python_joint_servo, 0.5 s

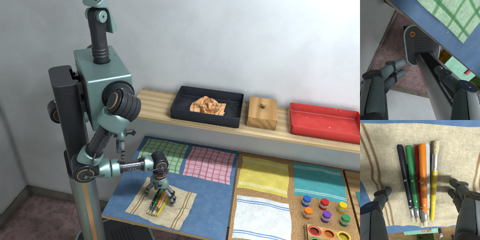R joints -38 -7 123 -5 -84 40, 208 -217 796, 0 0 -100, 72 -69 0, 118, tips 0 -68 146, 12 67 146, -12 67 147. L joints -49 -7 126 8 -85 79, 121 168 800, -12 -22 -97, -7 -97 23, 59, tips 0 39 146, 12 -38 146, -12 -38 146. Torso joints 810. Base. Camera -149 -1214 1975, 34 75 -56, 92 -40 2
right.servo_j([-0.665, -0.119, 2.141, -0.095, -1.472, 0.704])
right.gripper.move(0.118)
right.move_thumb(0.000, -0.068, 0.146)
right.move_index(0.012, 0.067, 0.146)
right.move_middle(-0.012, 0.067, 0.147)
left.servo_j([-0.851, -0.116, 2.197, 0.132, -1.487, 1.383])
left.gripper.move(0.059)
left.move_thumb(0.000, 0.039, 0.146)
left.move_index(0.012, -0.038, 0.146)
left.move_middle(-0.012, -0.038, 0.146)
torso.move(0.810)
base.move(0.000, 0.000, 0.000)

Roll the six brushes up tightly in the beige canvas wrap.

right.servo_j([-0.670, -0.133, 2.138, -0.113, -1.454, 0.612])
right.gripper.move(0.117)
right.move_thumb(0.000, -0.068, 0.145)
left.servo_j([-0.851, -0.117, 2.198, 0.131, -1.487, 1.383])
